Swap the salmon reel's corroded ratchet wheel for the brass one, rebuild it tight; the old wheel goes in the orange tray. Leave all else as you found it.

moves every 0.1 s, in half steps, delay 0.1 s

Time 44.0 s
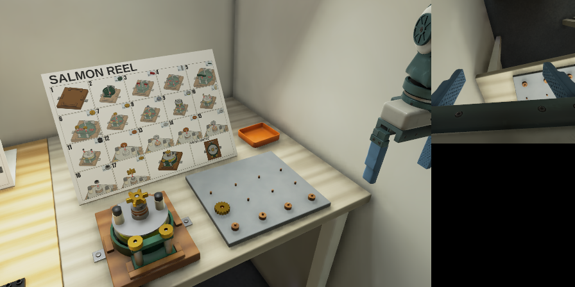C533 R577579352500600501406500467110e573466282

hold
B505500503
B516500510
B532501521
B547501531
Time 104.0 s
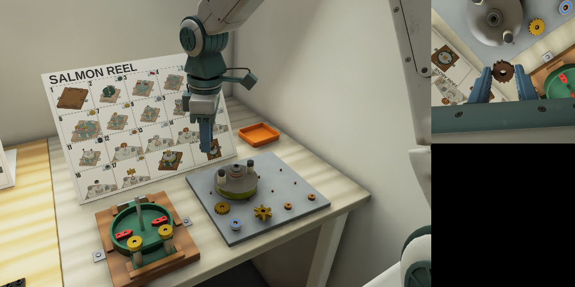C533 R496589390500600500487500401032e541478336

R573516582500534500500
R573516582500534500500
R574518584502534499500
R572522585502534499500
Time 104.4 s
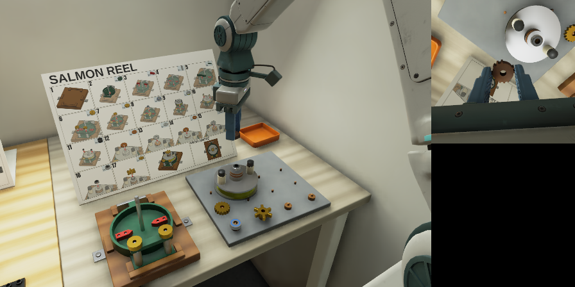C533 R511592407500600500463500407032e546483343

R570524585500536500500
R566526586500536500500
R562528588502538499500
R554532586502538499500
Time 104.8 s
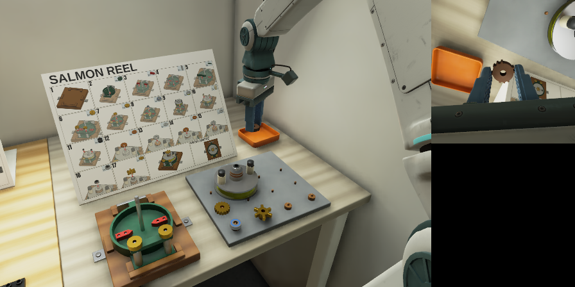C533 R525597425500600499441500419032e550492353

R544536583502538499500
R528540577500536500500
R512542567502532499500
R496536549502526499500
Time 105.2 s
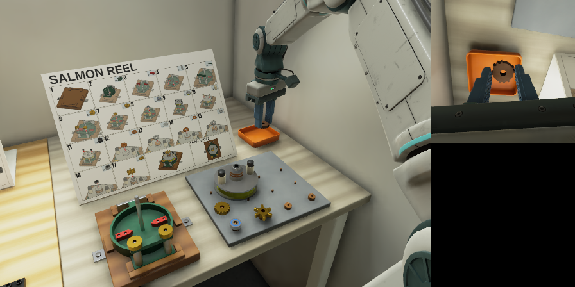C533 R533605441500600499422499438032e550506363

R488528531502518499500
R490516514
R495512506
R500506500500500500500
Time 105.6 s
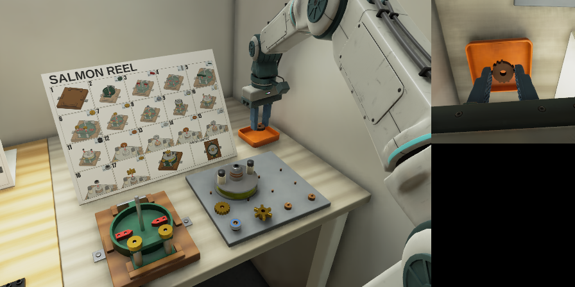C533 R531610447500600500416500446032e548516368

hold
hold
hold
R500508500
R500518500
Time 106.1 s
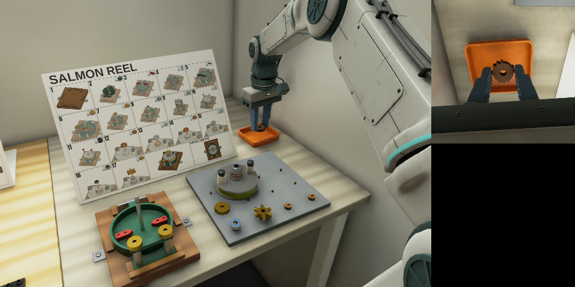C533 R531611447500600500416500446032e547517368

R500530500
R499536498
R499530498
R500518500
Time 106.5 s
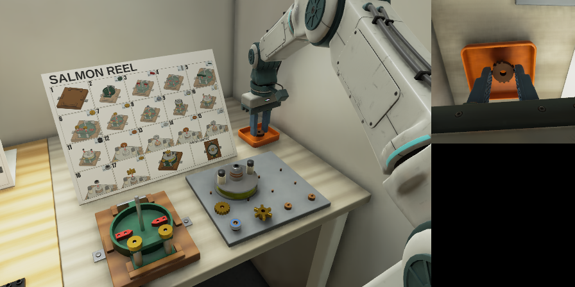C533 R531616447500600500416500446032e547520369

R500508500
R500504500500500500510
R500502500500500500508
hold
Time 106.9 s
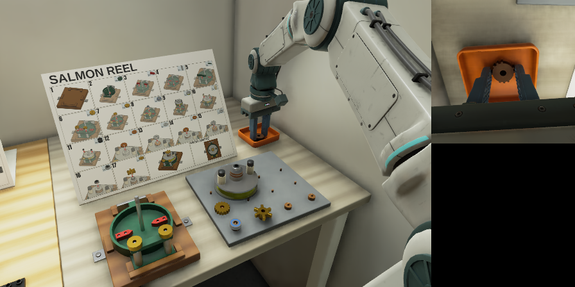C533 R531618447500600500416500446042e547521370

hold
hold
hold
R500494500
R500486500
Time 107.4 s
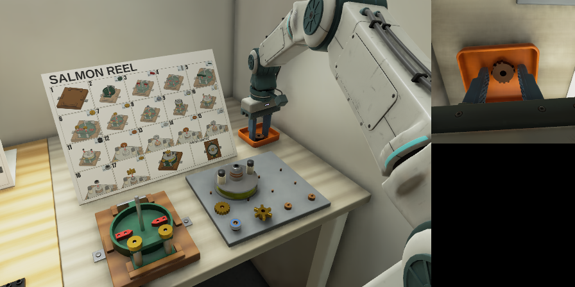C533 R531619447500600500416500446040e547521370

R500478500
R501472498500500500503
R510468484500496500500
R519466467500490500500
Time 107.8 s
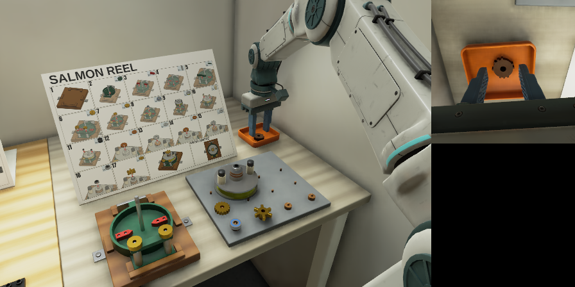C533 R531614447500600500416500446043e547519369

R524460442500480500500
R523454424500472500500
R511452413498466501500e532412446
R500458410498464501500
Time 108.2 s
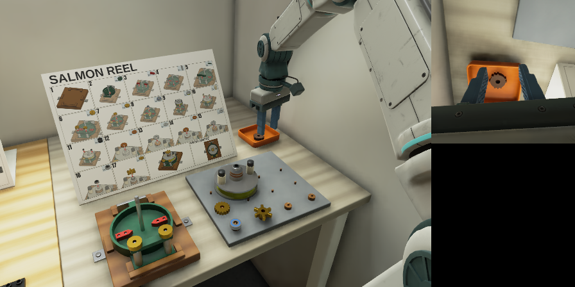C533 R536606434500600501425501434043e551504362

R488466414498462501500
R478472415500462500500
R473478418500464500500
R469482420498464501500
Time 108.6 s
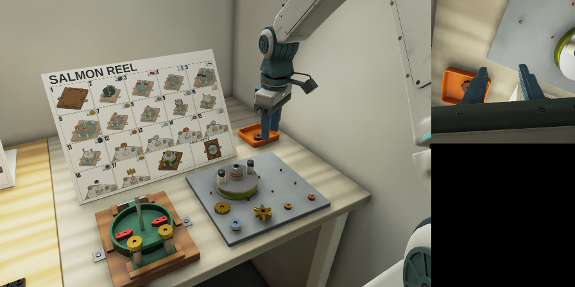C533 R534600419500600501443500418043e555490351

R464486423498462501500
R461490426498462501500
R457492427500464500500
R455496428500464500500
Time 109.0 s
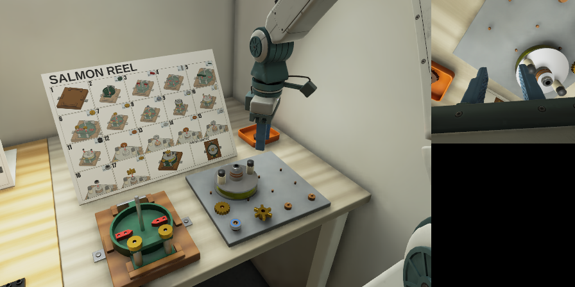C533 R526597401500600500469500405043e555481342

R456498430500464500500
R455500434498464501500
R456504438498464501500
R455506441498462501500
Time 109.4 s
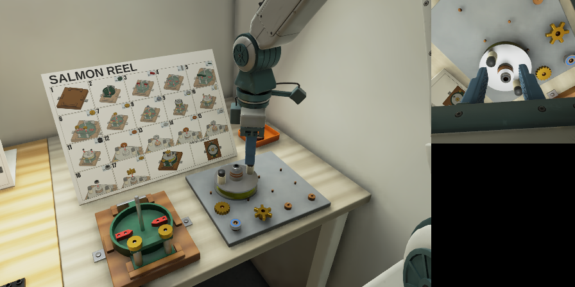C533 R517596387500600500494500400043e552476335

R455510443500462500500
R456514446500464500500
R460518452500464500500
R464520459500464500500
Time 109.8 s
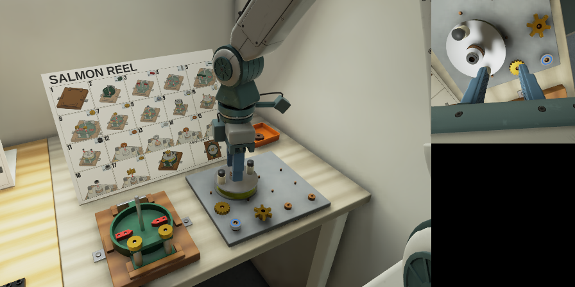C533 R509598377500600500517500401043e548475333

R473524466498464501500
R480528475498468501500
R490528486500474500500
R496522495500482500500
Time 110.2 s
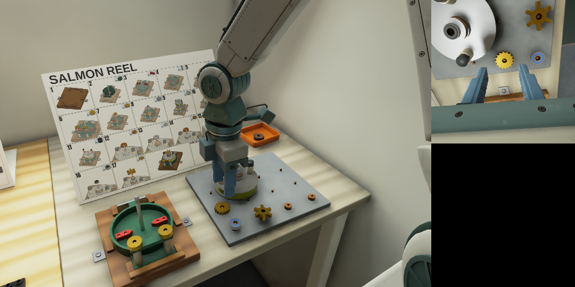C533 R503604369500600500543500410043e545476335

R500514500
R502510499
R500506500
R500502500
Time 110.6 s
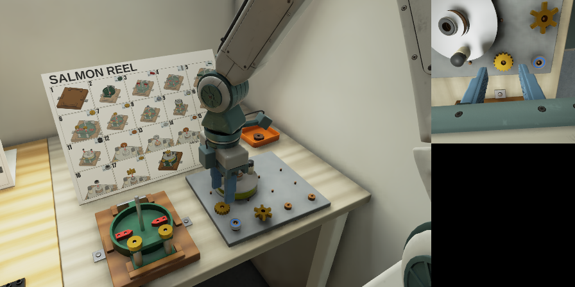C533 R502607369500600500548500412043e544478337

hold
hold
R499508498
R498520499
R498532499
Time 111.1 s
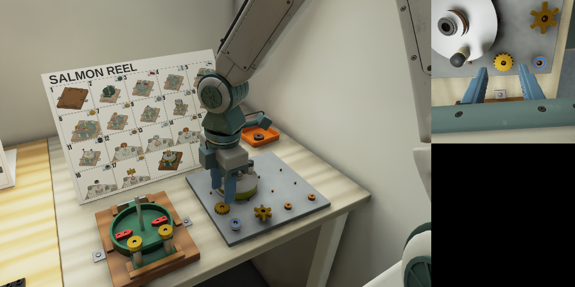C533 R502608369500600500548500412043e544479338

R500538500
R502534499
R499526498
R500514500
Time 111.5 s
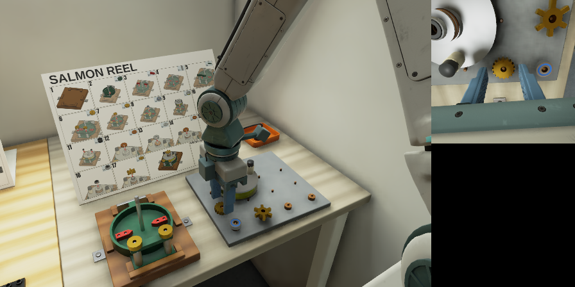C533 R502615369500600500548500412043e541482341

hold
hold
R500500500500498500479
hold
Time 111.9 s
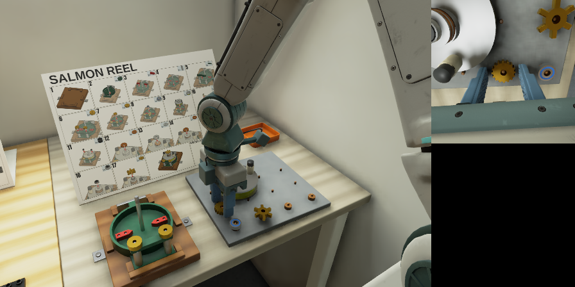C533 R502616369500600500548500412043e540483342

R500500500
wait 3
R500486500
R500468500
R498438499
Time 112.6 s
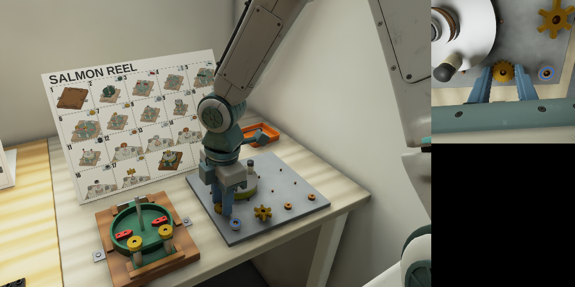C533 R502616369500600500549500413032e540483342

R496416499
R488400495
R481396491
R464398484
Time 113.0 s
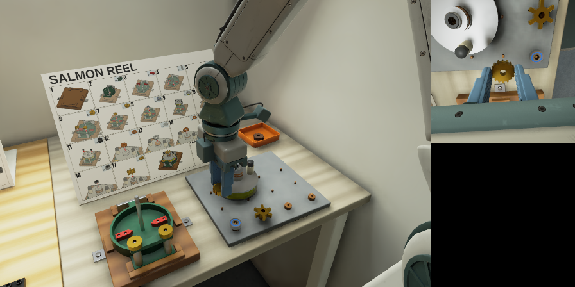C533 R501600368500600500549500413032e546475333

R449408478500500500500
R428430470
R413456462
R404486458
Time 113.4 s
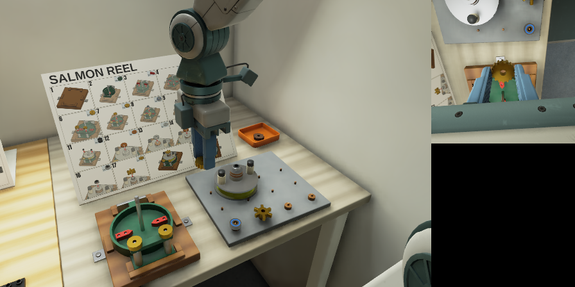C533 R491581363500600500549500413032e546469321

R402508459
R409528461
R418540464e445532533
R441540472e457530530
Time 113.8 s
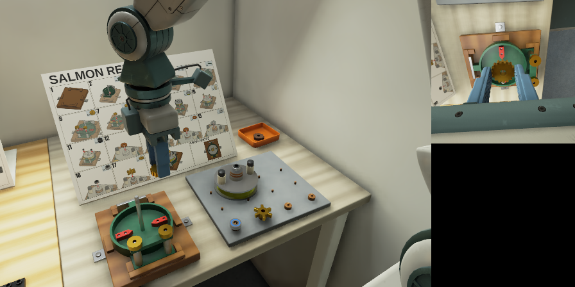C533 R472582355500600500549500413032e536472324

R463534482
R485522492
R496514499
hold
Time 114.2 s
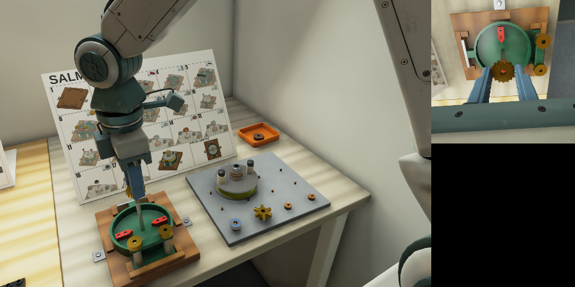C533 R463589351500600500549500413032e529476329

hold
hold
R500502500
R500506500
R500508500
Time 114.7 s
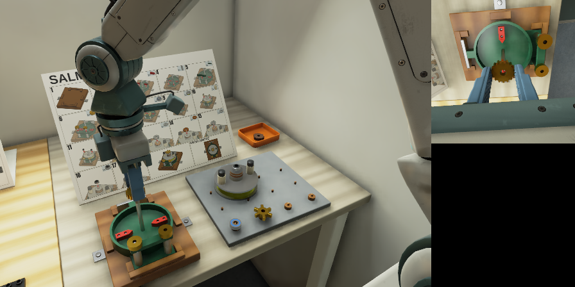C533 R463590351500600500549500413032e528477329

R500510500
R500510500
R500510500
R502506499
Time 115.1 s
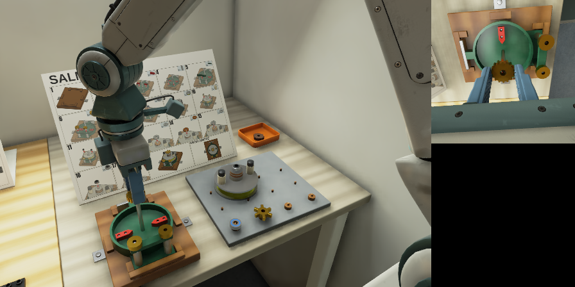C533 R463592351500600500549500413032e528478330

hold
R500500500
hold
hold
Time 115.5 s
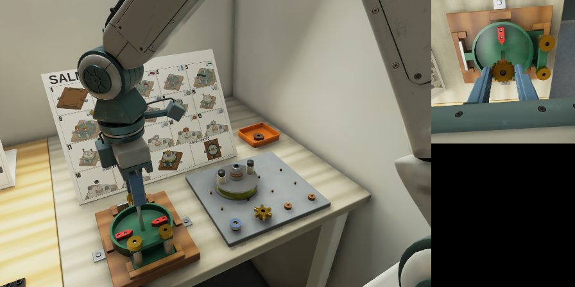C533 R463593351500600500549500413032e527478330

R500514500
R502532499
R500552500
R499564498
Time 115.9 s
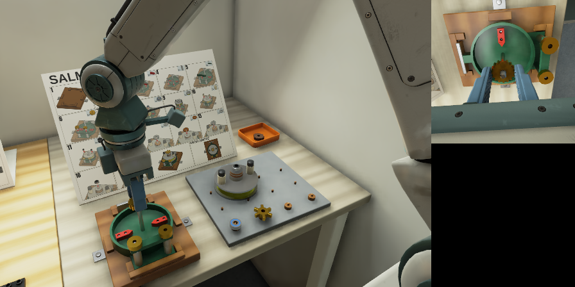C533 R463597351500600500549500413032e526479332

R500568500
R502564499
R502546499
R501528498
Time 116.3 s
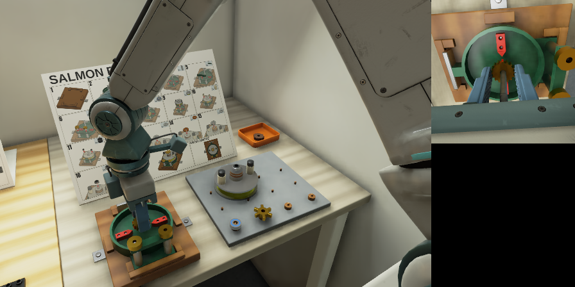C533 R463610351500600500549500413032e520485336

R500512500
R500504500500500500511
hold
R500500500
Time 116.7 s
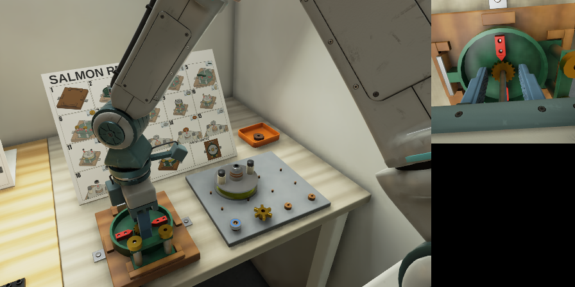C533 R463613351500600500549500413043e518487337

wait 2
R500488500
R500474500
R500454500
R500442500
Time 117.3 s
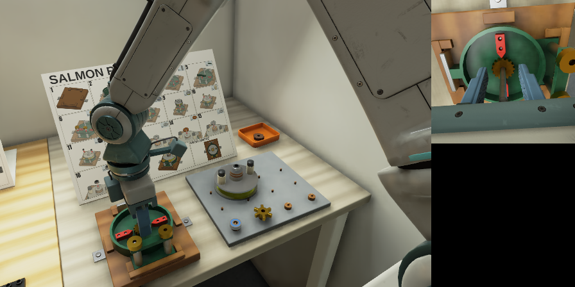C533 R463611351500600500549500413043e519486337

R500434500
R500434500
R500440500
R502450499500500500492
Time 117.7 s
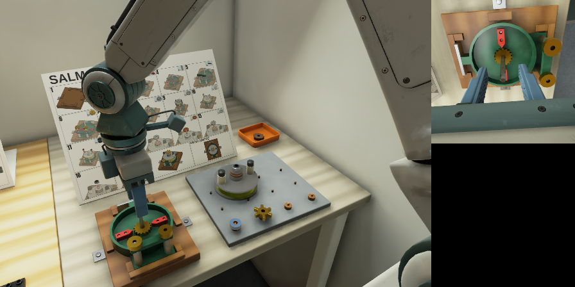C533 R463596351500600500549500413043e525480332

R518462503
R537472503
R569480506
R593488509
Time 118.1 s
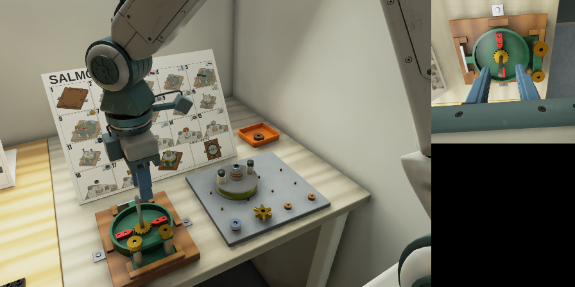C533 R468589351500600500549500413035e530475328

R608498511
R612508510
R610522510
R605536510
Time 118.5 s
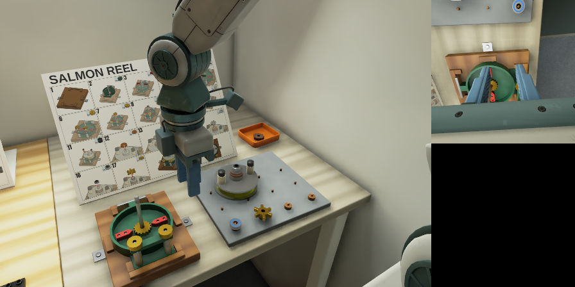C533 R489589353499600500549501413035e542469322

R592552507
R575562506
R547558504
R523546501500502500500
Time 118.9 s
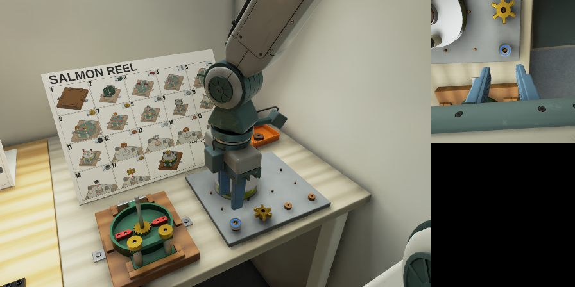C533 R507600355500600500549500413035e548470324

R506530500
R502516499
R501506502
hold
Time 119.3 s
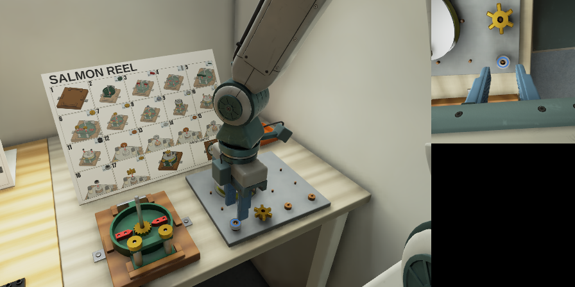C533 R509606355500600500548500412035e547472328

hold
hold
R500510500
R499520498
R499534498499500498500
